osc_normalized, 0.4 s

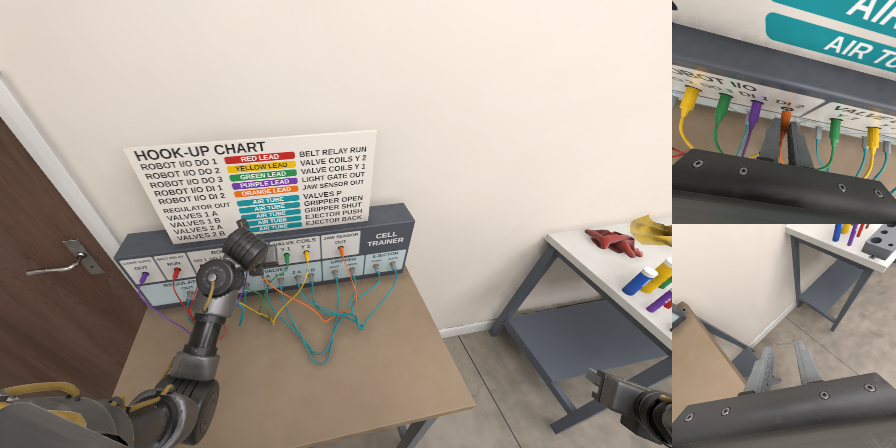R 464 -406 1075, 68 -10 -73, -15 -99 0, 30. L 574 379 1036, 49 25 -84, 45 -89 0, 12. Base. Head 16 40. Camera 129 23 1626, 74 22 -64, 28 -96 0

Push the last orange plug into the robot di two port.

[0.000, 0.000, 0.000, 0.000, 0.000, 0.000, 0.46, 0.030, 0.015, -0.004, 0.000, 0.000, 0.000, 1.00, 0.000, 0.000, 0.000, 0.000, 0.000]
